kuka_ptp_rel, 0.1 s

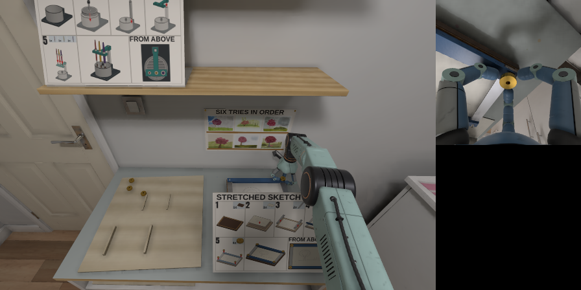R joints 10 73 35 1 66 79, 684 -119 36, 1 0 -100, 2 -100 0, 33, tips 0 -25 133, 21 12 132, -21 12 132. Torso joints 307. Base. Camera 56 211 771, 78 1 -63, 1 -100 0

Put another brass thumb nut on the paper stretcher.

PTP_REL {A1 0.00, A2 -0.57, A3 0.47, A4 0.00, A5 0.09, A6 0.00}
GRIP(33.1)
